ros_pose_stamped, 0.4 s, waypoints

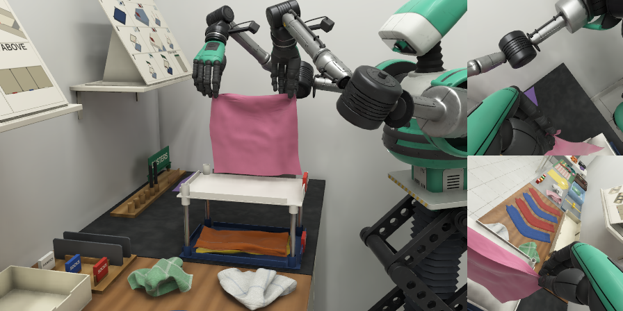R 585 -76 409, 1 -1 -100, 28 96 0, 0, tips 17 56 122, 21 68 125, 4 61 125, -13 60 122, -27 62 110. L 387 -25 410, -1 0 -100, 25 97 0, 0, tips 13 -35 123, 22 -46 124, 4 -46 125, -13 -47 122, -28 -49 110. Base. Camera 604 1191 556, -5 -97 -25, -100 5 0
right_pose: {position: {x: 0.5848, y: -0.0755, z: 0.4091}, orientation: {x: 0.141, y: 0.990, z: -0.003, w: 0.005}}
right_gripper: {position: 0.0000}
right_thumb: {thumb_x: 0.0170, thumb_y: 0.0556, thumb_z: 0.1220}
right_index: {index_x: 0.0209, index_y: 0.0681, index_z: 0.1253}
right_middle: {middle_x: 0.0039, middle_y: 0.0611, middle_z: 0.1255}
right_ring: {ring_x: -0.0129, ring_y: 0.0600, ring_z: 0.1220}
right_little: {little_x: -0.0273, little_y: 0.0619, little_z: 0.1095}
left_pose: {position: {x: 0.3868, y: -0.0253, z: 0.4103}, orientation: {x: -0.128, y: -0.992, z: 0.000, w: 0.004}}
left_gripper: {position: 0.0000}
left_thumb: {thumb_x: 0.0129, thumb_y: -0.0350, thumb_z: 0.1230}
left_index: {index_x: 0.0215, index_y: -0.0456, index_z: 0.1240}
left_middle: {middle_x: 0.0036, middle_y: -0.0460, middle_z: 0.1251}
left_ring: {ring_x: -0.0125, ring_y: -0.0469, ring_z: 0.1220}
left_little: {little_x: -0.0280, little_y: -0.0489, little_z: 0.1096}
base: {forward: 0.0000, left: 0.0000, turn_left: 0.000}

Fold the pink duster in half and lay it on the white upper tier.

right_pose: {position: {x: 0.5900, y: -0.0677, z: 0.3898}, orientation: {x: 0.141, y: 0.990, z: -0.003, w: 0.005}}
right_thumb: {thumb_x: 0.0169, thumb_y: 0.0653, thumb_z: 0.1169}
right_index: {index_x: 0.0207, index_y: 0.0584, index_z: 0.1225}
right_middle: {middle_x: 0.0041, middle_y: 0.0547, middle_z: 0.1229}
right_ring: {ring_x: -0.0129, ring_y: 0.0599, ring_z: 0.1220}
right_little: {little_x: -0.0272, little_y: 0.0618, little_z: 0.1096}
left_pose: {position: {x: 0.3916, y: -0.0224, z: 0.3910}, orientation: {x: -0.124, y: -0.992, z: -0.001, w: 0.003}}
left_thumb: {thumb_x: 0.0164, thumb_y: -0.0483, thumb_z: 0.1181}
left_index: {index_x: 0.0199, index_y: -0.0363, index_z: 0.1202}
left_middle: {middle_x: 0.0047, middle_y: -0.0403, middle_z: 0.1218}
left_little: {little_x: -0.0279, little_y: -0.0493, little_z: 0.1096}
base: {forward: -0.0001, left: 0.0006, turn_left: 0.001}
